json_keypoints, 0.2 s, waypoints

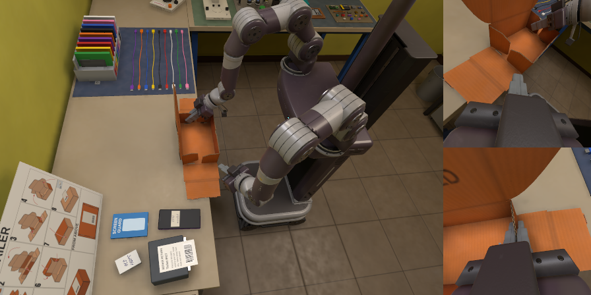R 508 -118 793, 68 1 -74, 2 -100 1, 7. L 403 164 827, 38 -75 -54, -84 -53 14, 0. Base. Camera 560 641 1709, -16 -54 -83, -99 14 10
{"right": {"points": [427.2, -118.9, 881.6, 507.9, -104.7, 792.9, 508.4, -131.3, 793.1]}, "left": {"points": [357.1, 253.4, 892.4, 394.4, 158.3, 828.7, 411.1, 168.9, 825.9]}, "base": [0.0, 0.0, 0.000]}

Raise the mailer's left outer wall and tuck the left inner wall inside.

{"right": {"points": [426.6, -118.3, 880.4, 507.7, -107.7, 792.0, 508.1, -127.7, 792.2]}, "left": {"points": [318.0, 257.8, 889.7, 381.9, 177.6, 826.5, 392.9, 193.8, 820.5]}}
